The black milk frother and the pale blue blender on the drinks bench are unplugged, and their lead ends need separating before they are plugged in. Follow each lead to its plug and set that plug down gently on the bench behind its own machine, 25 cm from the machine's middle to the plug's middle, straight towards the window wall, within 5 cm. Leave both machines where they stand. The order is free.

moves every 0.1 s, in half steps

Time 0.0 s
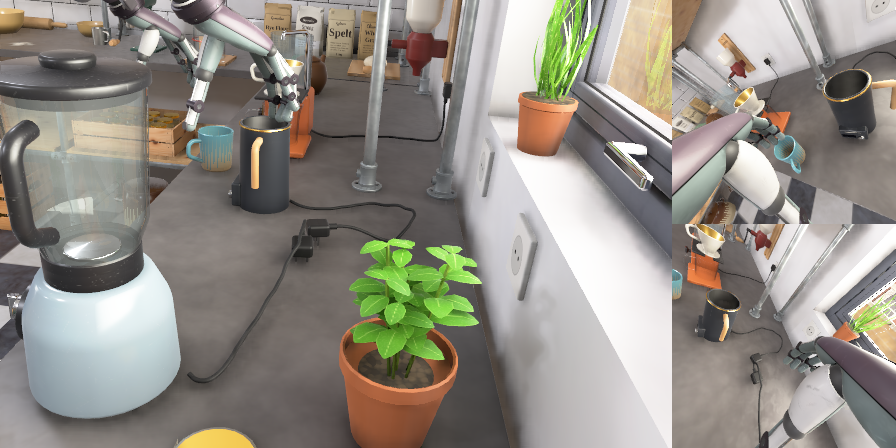C526 R467558442500600500577500564114t515476637i521609641m504609641r487610636l472611618e357509417 L417571537500600500423500436114t515524637i521391641m504391641r487390636l472389618e306511497

R497498500t500501500i500499500m500499500r500499500l500499500 L497498500
R505504510499496499500t500511502i500488500m500488500r500488500l501490503
R516516524496492499500t500512502l501489502
R531534546493482499500t500516501i500489500m500488500r500488500l500485501
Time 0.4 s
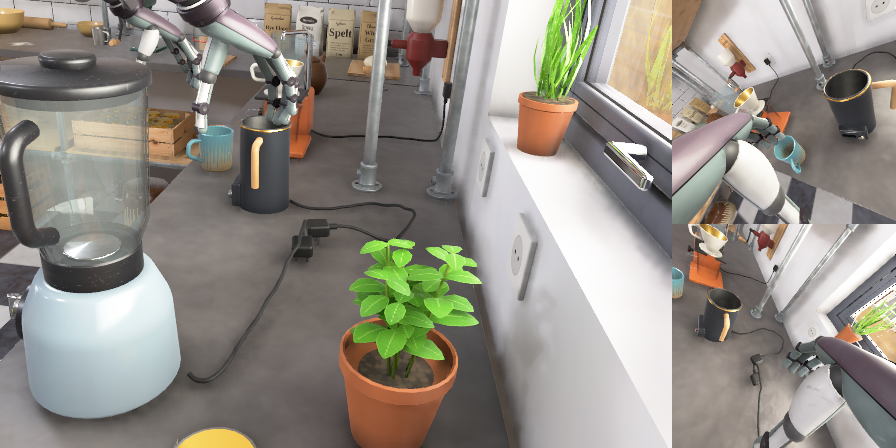C526 R468559445500600499575501566097t515487639i521598641m504598641r487599636l473600621e359509418 L417571537500600500423500436114t515524637i521391641m504391641r487390636l472389618e306511497

R544552567490472499500t500514500i500488500m500488500r500488500l500488500
R549564579489462497500t500512500i500488500m500488500r500488500l500489500
R547570584489458497500t500508500i500488500m500488500r500488500l500490500
R539570578490454496500i500495500m500495500r500495500l500495500
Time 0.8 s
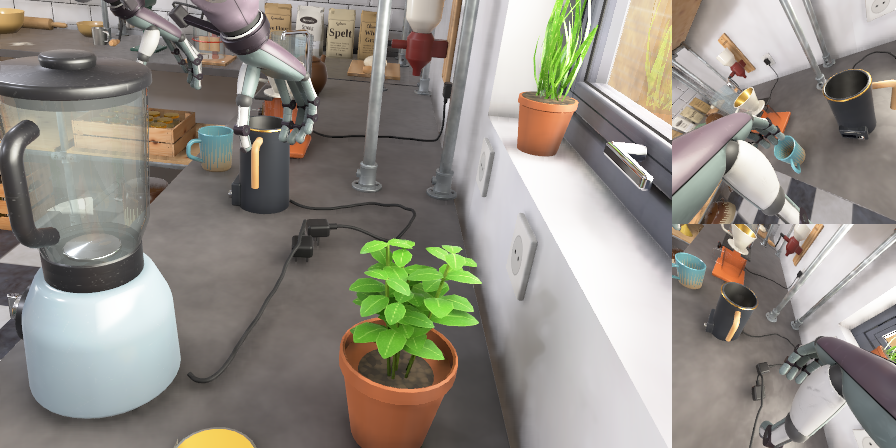C526 R476569456502600493561505579070t515501640i521585641m504585641r488585636l473586621e371511429 L417571537500600500423500436114t515524637i521391641m504391641r487390636l472389618e306511496

R533566570491454495500t500503500i500495500m500495500r500495500l500497500
R529564563493452493500t500503501m500499500l500499500
R526560557496452493500t501519499i500489498m500494498
R527560553498452493500t500506500i500496499m500497499
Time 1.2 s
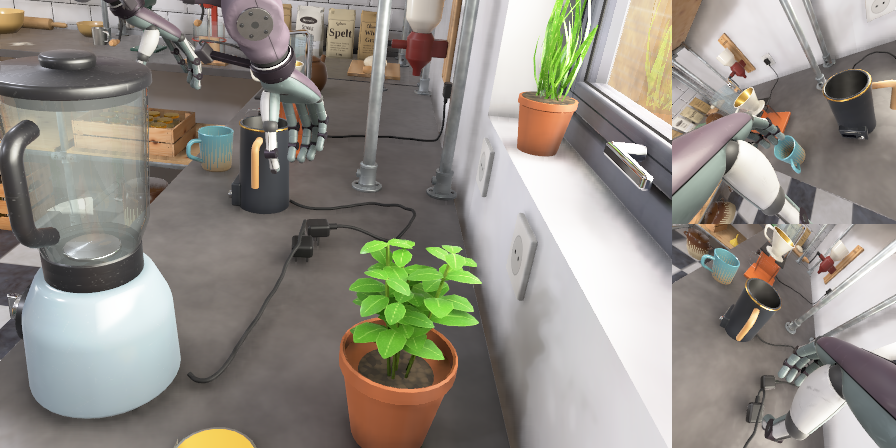C526 R483582468508599489533507594049t516513640i521575640m504579639r488581636l473583621e382515437 L417571537500600500423500436114t515524637i521391641m504391641r487390636l472389618e306511496

R528558552501454493500t501518498i500490498m500493499
R530560547501454493500t499490500i500505501m500501501
R531560546503454491500
R532560542503456491500m500504501
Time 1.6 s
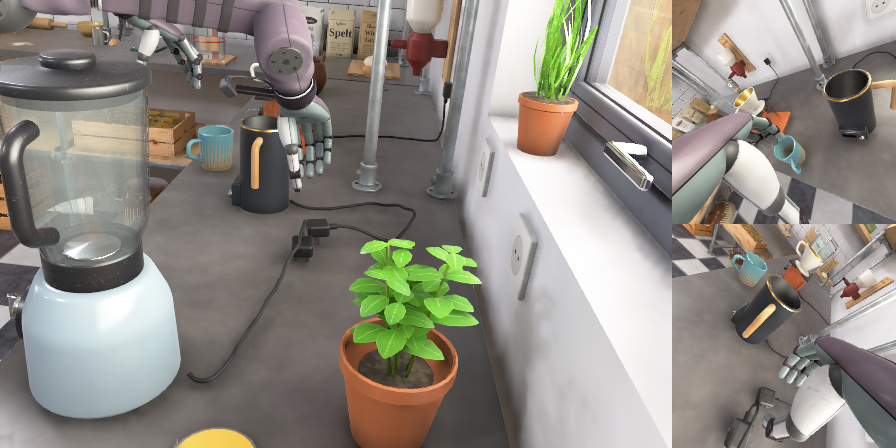C526 R488591476514599492510506599054t515509640i521577640m504578640r488581636l473583621e392523442 L417571537500600500423500436114t515524637i521391641m504391641r487390636l472389618e306511496

R531556537504460493500
R526552530503468494500
R519546521503476497500
R512532511503484497500
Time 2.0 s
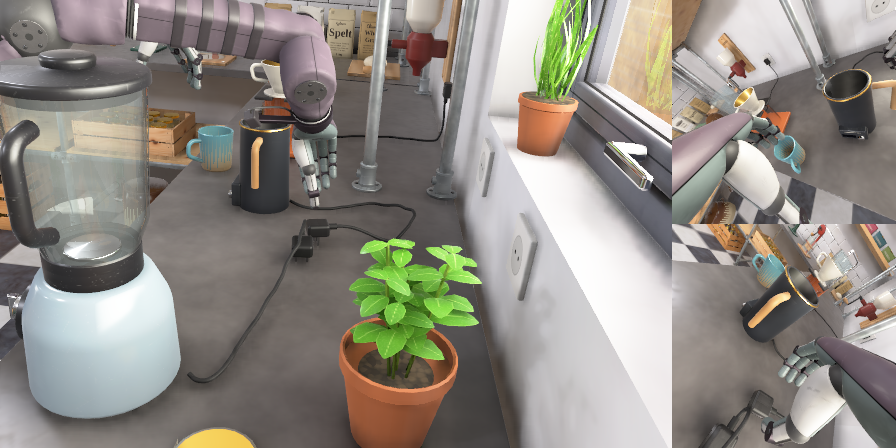C526 R494602482518598498488505599060t515505639i521579640m504580640r488581636l473583621e401531445 L417571537500600500423500436114t515524637i521391641m504391641r487390636l472389618e306511496

R504516504
hold
hold
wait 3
R496494502
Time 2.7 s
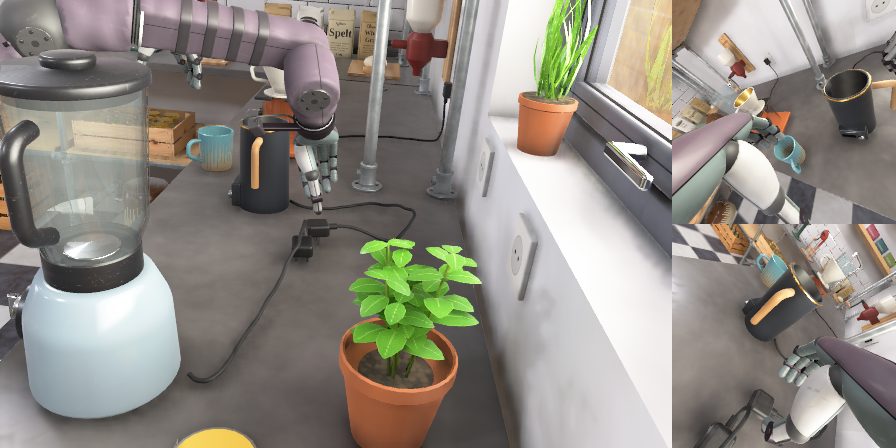C526 R495603482519598499485504599060t515505639i521579640m504580640r488581636l473583621e403533445 L417571537500600500423500436114t515524637i521391641m504391641r487390636l472389618e306511496

hold
hold
hold
hold
R499512499499500501500
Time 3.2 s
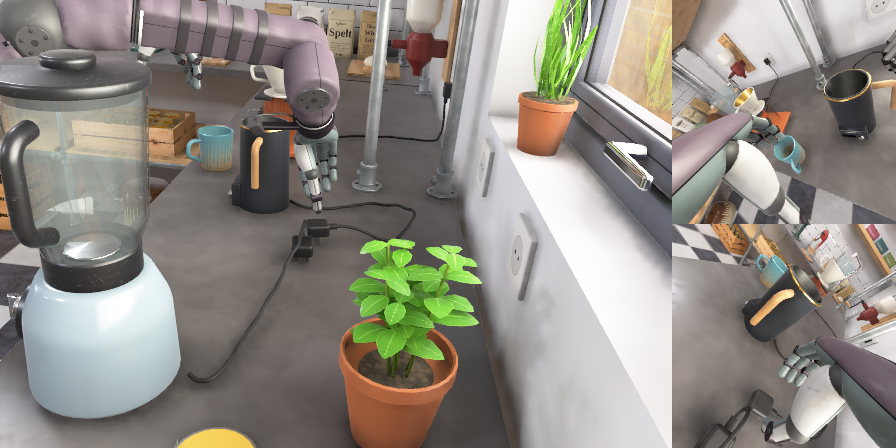C526 R495603482519598499486504599060t515505639i521579640m504580640r488581636l473583621e403533445 L417571537500600500423500436114t515524637i521391641m504391641r487390636l472389618e306511496

R501530496499498501500
R503548494
R503554494499498501500
R501550496499498501500
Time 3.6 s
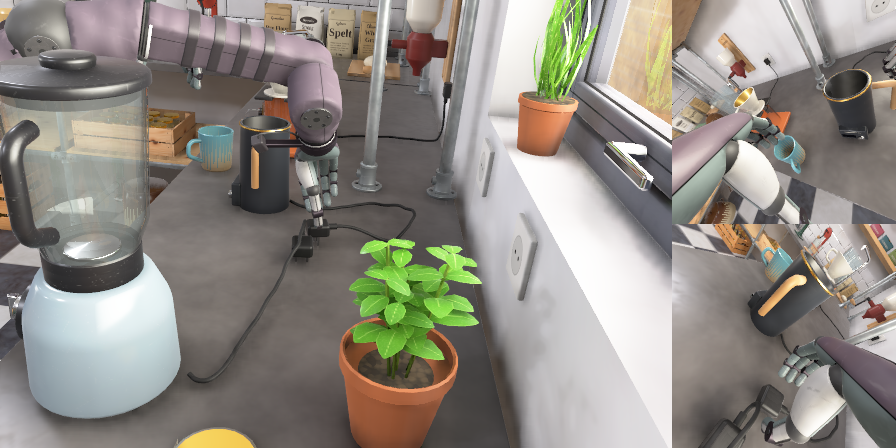C526 R495611481518598498484505599060t515505639i521579640m504580640r488581636l473583621e405536445 L417571537500600500423500436114t515524637i521391641m504391641r487390636l472389618e306511496

R500538497
R499522499
hold
R497500500
